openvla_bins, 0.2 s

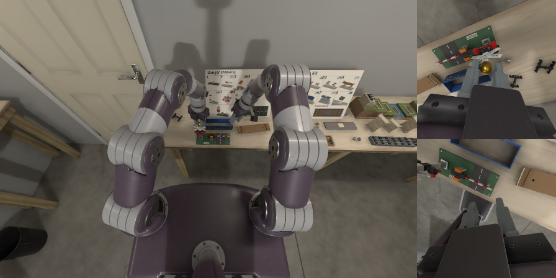R 140 -99 852, -24 48 84, 83 -34 43, 33. L -48 -84 858, -1 51 86, -84 -47 27, 26. Base. Head 0 60. Camera 871, 0 -49 -87

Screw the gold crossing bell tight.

128 128 128 128 128 128 89 128 128 128 128 128 127 58 128 128 128 128 128
